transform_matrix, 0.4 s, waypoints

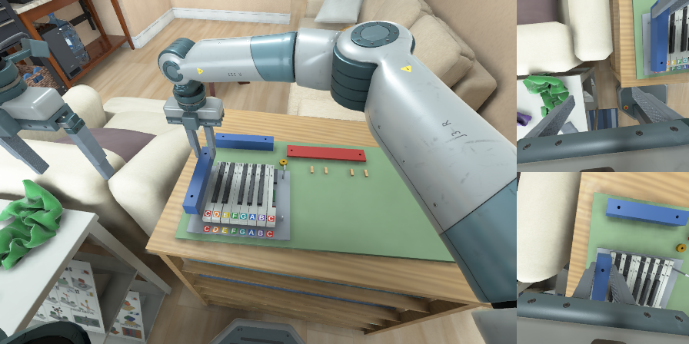R 580 201 111, 1 0 -100, 0 -100 0, 31. L 395 400 236, 0 0 -100, 0 -100 0, 128. Base. Camera 132 11 587, 64 6 -77, 9 -100 0
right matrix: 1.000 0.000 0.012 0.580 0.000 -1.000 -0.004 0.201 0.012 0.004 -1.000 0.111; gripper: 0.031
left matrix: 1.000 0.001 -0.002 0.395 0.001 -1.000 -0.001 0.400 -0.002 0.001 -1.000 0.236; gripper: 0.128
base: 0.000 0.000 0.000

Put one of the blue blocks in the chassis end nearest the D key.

right matrix: 1.000 0.000 0.011 0.581 0.000 -1.000 -0.004 0.201 0.011 0.004 -1.000 0.097; gripper: 0.000
left matrix: 1.000 0.001 -0.001 0.395 0.001 -1.000 0.000 0.400 -0.001 0.000 -1.000 0.236
